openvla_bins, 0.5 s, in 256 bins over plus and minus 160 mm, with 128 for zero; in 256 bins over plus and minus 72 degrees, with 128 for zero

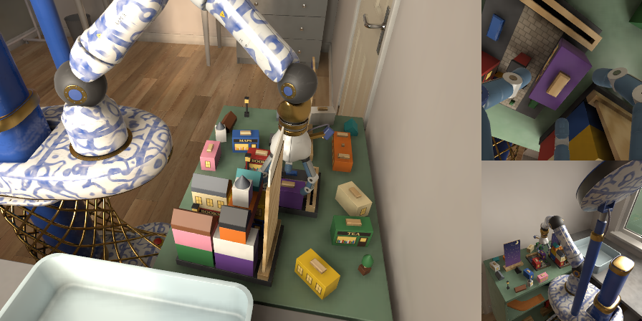R 109 47 795, 1 76 65, -17 64 -75, 75, tips 0 -46 147, 39 23 146, -39 23 146. Base. Camera 649, -1 -76 -65

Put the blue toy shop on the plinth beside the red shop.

113 76 136 127 79 86 136 128 128 128 128 128 128 128 128 128 128 128 128
